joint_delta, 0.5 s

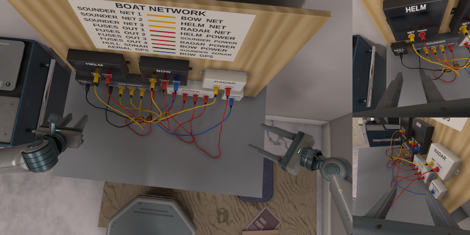R joints 58 79 -65 100 -51 50 -62, 572 -382 266, 37 72 -58, 89 -46 0, 74. L joints 68 53 -64 134 -128 95 71, 565 252 282, 57 0 -82, 0 -100 0, 44. Torso joints 828. Base. Camera 394 -110 1271, 21 2 -98, 11 -99 0

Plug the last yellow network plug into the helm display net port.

done
